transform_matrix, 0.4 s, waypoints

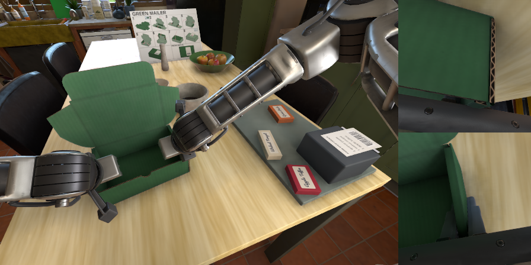R 467 -47 19, 57 12 -81, 21 -98 0, 10. L 424 158 19, 58 13 -81, -23 97 0, 10. Base. Head -15 42. Camera 117 -22 395, 72 -19 -67, -26 -97 0
right matrix: 0.791 0.214 0.573 0.467 0.176 -0.977 0.122 -0.047 0.586 0.004 -0.811 0.019; gripper: 0.010
left matrix: -0.783 -0.230 0.577 0.424 -0.187 0.973 0.133 0.158 -0.593 -0.004 -0.806 0.019; gripper: 0.010
base: 0.000 0.000 0.000
head: -0.262 0.735

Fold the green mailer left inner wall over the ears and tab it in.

right matrix: 0.783 0.117 0.611 0.501 0.093 -0.993 0.071 -0.076 0.615 0.001 -0.789 0.019; gripper: 0.009
left matrix: -0.784 -0.115 0.610 0.479 -0.090 0.993 0.071 0.133 -0.614 0.001 -0.789 0.019; gripper: 0.009
